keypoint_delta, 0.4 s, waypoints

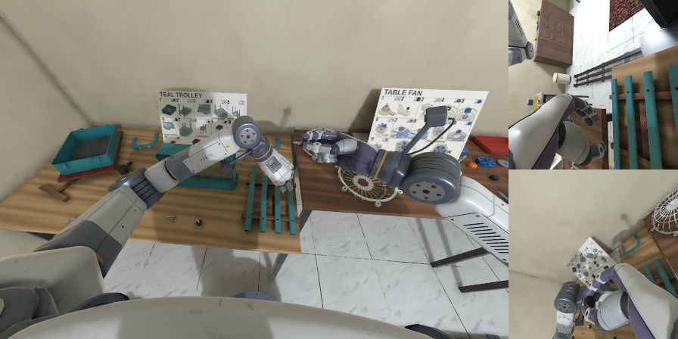R 123 258 303, -100 0 8, 7 34 94, 14, tips 15 31 124, 24 60 125, 6 60 125, -10 43 56, -22 42 51. L 83 462 348, 26 88 40, -63 -16 76, 34, tips 15 -22 124, 23 -71 126, 6 -71 125, -10 -40 67, -22 -39 60. Base. Head 5 49. Camera 619, 0 76 65, 100 0 0

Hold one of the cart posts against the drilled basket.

R500500500502505513499495488t501510497i499495499m500496498r500500500l500500500 L548514540448533424464517452t500500500i500501500m500500500r500500500l500500499 E500500
